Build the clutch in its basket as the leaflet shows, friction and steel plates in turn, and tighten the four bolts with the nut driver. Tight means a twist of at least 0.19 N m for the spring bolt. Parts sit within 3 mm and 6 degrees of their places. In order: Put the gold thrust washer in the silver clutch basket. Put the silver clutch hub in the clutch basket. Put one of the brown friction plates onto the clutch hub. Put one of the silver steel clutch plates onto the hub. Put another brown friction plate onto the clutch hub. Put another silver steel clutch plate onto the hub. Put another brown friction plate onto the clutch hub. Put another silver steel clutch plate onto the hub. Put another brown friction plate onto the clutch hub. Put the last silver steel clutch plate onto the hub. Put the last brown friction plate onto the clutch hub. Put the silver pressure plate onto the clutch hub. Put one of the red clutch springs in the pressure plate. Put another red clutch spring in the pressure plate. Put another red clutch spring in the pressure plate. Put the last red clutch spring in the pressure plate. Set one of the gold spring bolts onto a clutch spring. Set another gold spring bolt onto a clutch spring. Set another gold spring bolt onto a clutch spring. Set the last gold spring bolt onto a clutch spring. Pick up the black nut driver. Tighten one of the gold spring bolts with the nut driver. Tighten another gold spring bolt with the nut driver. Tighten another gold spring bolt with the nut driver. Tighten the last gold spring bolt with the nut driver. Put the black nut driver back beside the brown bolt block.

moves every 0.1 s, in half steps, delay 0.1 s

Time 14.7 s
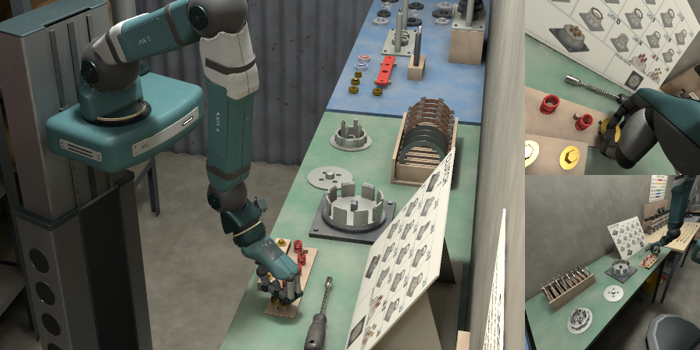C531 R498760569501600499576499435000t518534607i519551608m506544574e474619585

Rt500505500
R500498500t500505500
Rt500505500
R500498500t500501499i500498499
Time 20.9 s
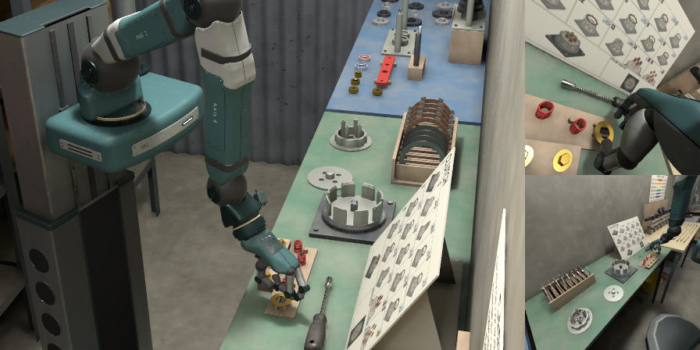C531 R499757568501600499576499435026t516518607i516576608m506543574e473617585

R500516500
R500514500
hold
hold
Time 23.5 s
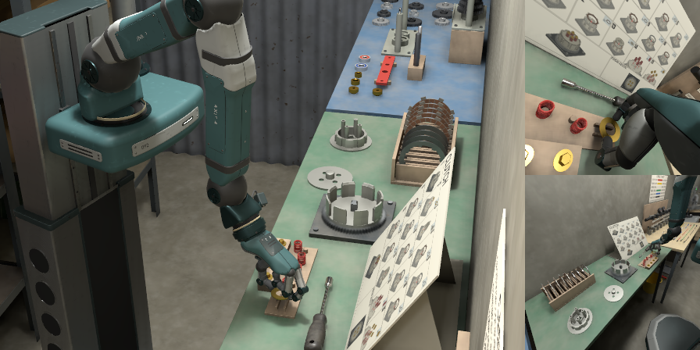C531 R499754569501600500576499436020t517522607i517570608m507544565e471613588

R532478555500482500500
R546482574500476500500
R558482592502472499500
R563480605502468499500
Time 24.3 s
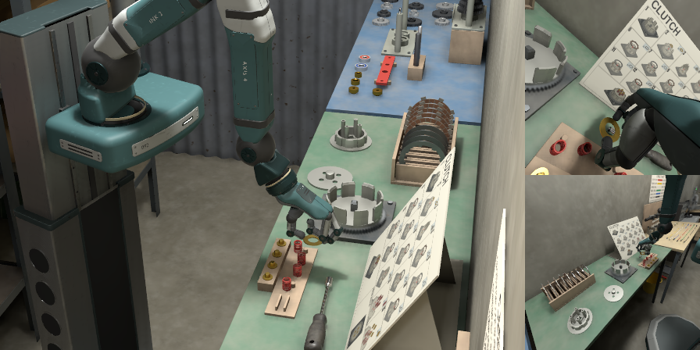C531 R517746601500600499594500467021t517522607i517570608m507544565e478606611

R569478616502468499500
R566478614502470499500
R562478609502472499500
R555482597502476499500
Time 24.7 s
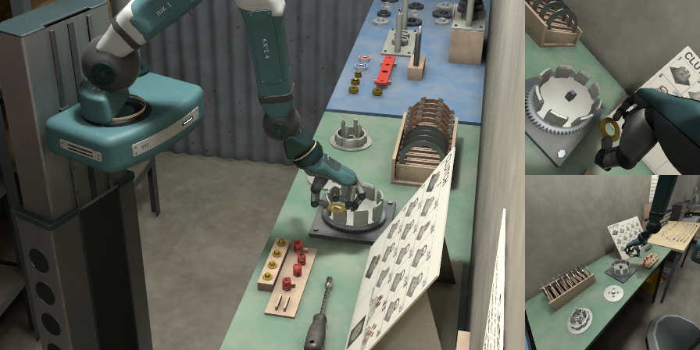C531 R532740626500600500600500491021t517522607i517570608m507544565e479603628

R543486579502482499500
R531500558502488499500
R520522540502492499500
R511536524
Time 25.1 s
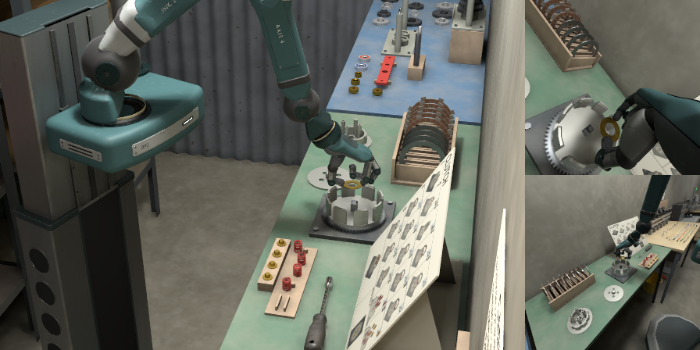C531 R539739639500600500600500502021t517522607i517570608m507544565e480603634

R505538511
R501530504
hold
hold
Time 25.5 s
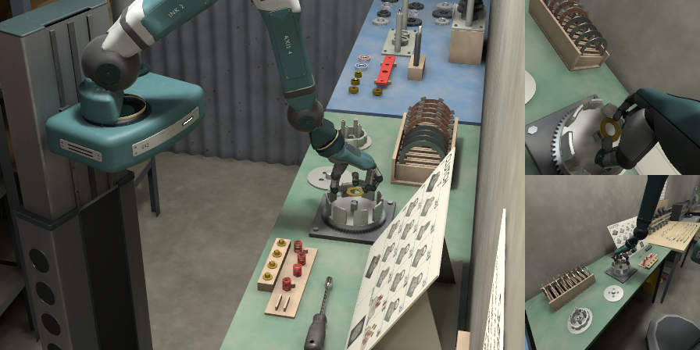C531 R541746642500600500600500504021t517522607i517570608m507544565e485610636

hold
hold
R499510498506508498500
R499520496510514497500
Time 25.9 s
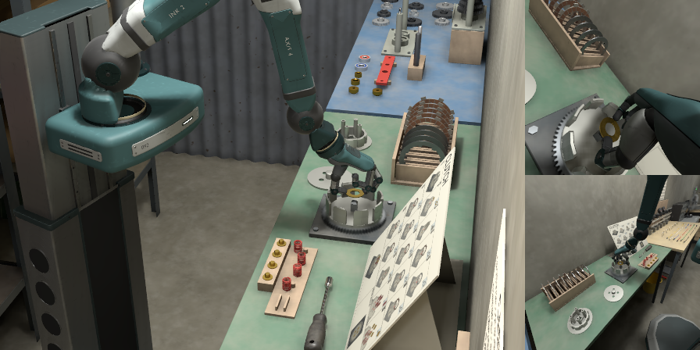C531 R541746642500600501600500503021t517522607i517570608m507544565e485610636

R499524496510512497500
R499524498505508496500
R499522498
R498520499
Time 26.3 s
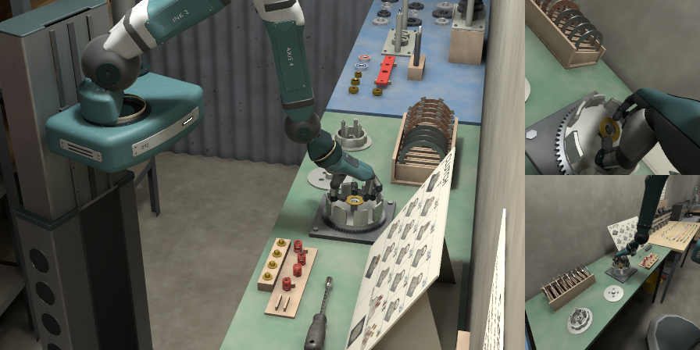C531 R541751642502600506600498495021t517522607i517570608m507544565e488614635

hold
R500504500
hold
hold
hold
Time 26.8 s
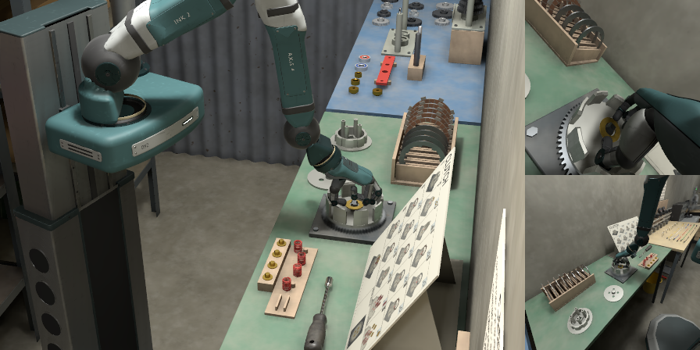C531 R541753642502600506600498495021t517522607i517570608m507544565e490616635

Rt499501499i500497499
Rt500499500i500499500
Rt500498500i500502500
Rt500496500i500505500
Rt499496500
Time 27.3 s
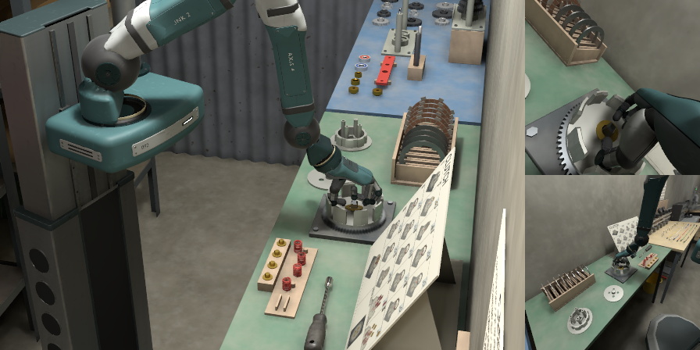C531 R541753642502600506600498495022t517520607i517571608m507544565e490616635

hold
Rt498496501
Rt499496501
Rt499495500
hold
Rt499495500
Rt499494500
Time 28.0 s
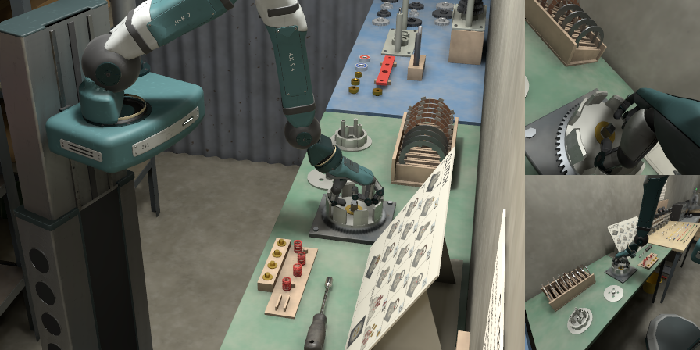C531 R541753642503600506600498495026t516518607i517575608m507544565e490616635

R496492501i499501500
R496480501501500502500
R494464502
R494450500t499494499
R498448501t500498499i500501500
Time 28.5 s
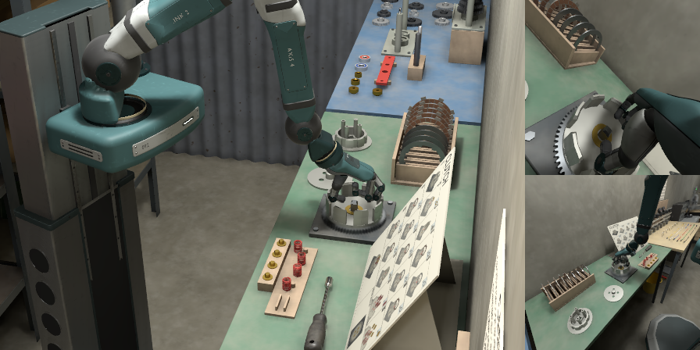C531 R541750642502600506600498495030t516515608i516576608m507544565e488613635

R500460500t501503499m500499505
R500474500t501504499m500499507
Rt501504499m500499507
Ri500499500m500500505
